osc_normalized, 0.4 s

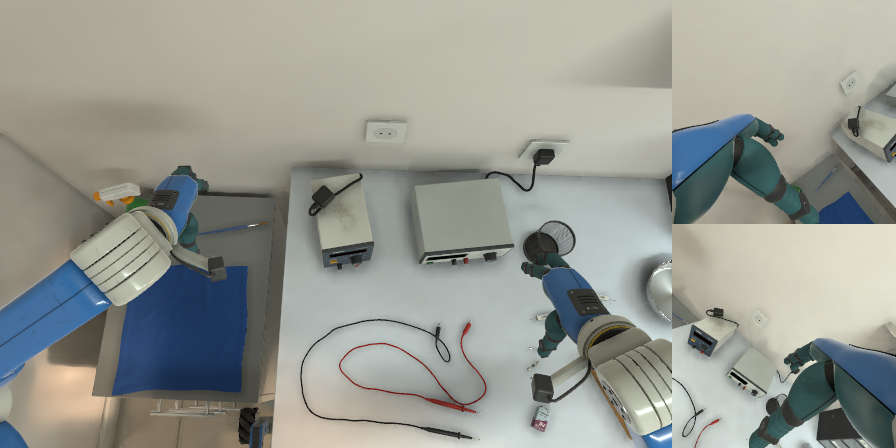R 471 -393 1208, 0 0 -100, 100 0 0, 96, tips 15 -12 123, 21 106 124, 4 106 125. L 605 88 1222, 0 0 -100, -100 0 0, 96, tips 15 12 123, 21 -106 124, 4 -106 125. Base. Camera 376 -112 1893, 31 0 -95, -3 -100 -1

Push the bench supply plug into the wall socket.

[0.089, 0.102, -0.069, -0.011, 0.002, 0.070, -0.73, 0.000, 0.075, 0.006, 0.000, -0.075, 0.006, 0.000, -0.075, 0.000, -0.001, 0.002, 0.000, 0.000, 0.000, 0.000, -1.00, 0.000, 0.000, 0.000, 0.000, 0.000, 0.000, 0.000, 0.000, 0.000, 0.000, 0.002, 0.000]
